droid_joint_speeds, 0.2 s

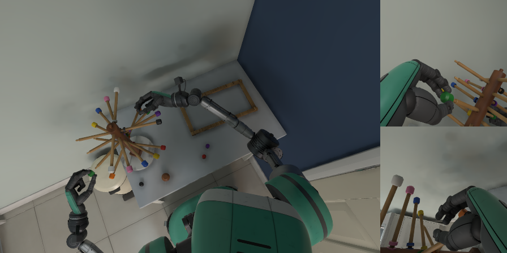R joints 53 18 -39 83 84 -46 62, 592 90 270, -22 97 -7, 93 18 -33, 14, tips 15 32 125, 24 61 126, 6 61 125, -10 40 66, -21 39 59. L joints -14 19 37 115 125 -48 -18, 434 348 258, 51 -86 -4, -76 -43 -49, 11, tips 16 -35 124, 23 -61 125, 6 -60 125, -10 -43 56, -22 -42 51. Torso joints 239. Base. Camera 175 61 1079, 31 -14 -94, -43 -90 -1

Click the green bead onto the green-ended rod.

[0.00, 0.00, 0.00, 0.00, 0.00, 0.00, 0.00, 0.85, 0.000, 0.000, 0.000, 0.000, 0.000, 0.000, 0.000, 0.000, 0.000, 0.000, 0.000, 0.000, 0.000, 0.000, 0.000, 0.00, 0.01, -0.03, 0.03, -0.04, 0.04, 0.01, 1.00, -0.002, 0.005, 0.000, 0.000, 0.000, 0.000, 0.000, 0.000, 0.000, 0.000, 0.000, 0.000, 0.000, 0.000, 0.000, 0.000, 0.000, 0.000, 0.00]
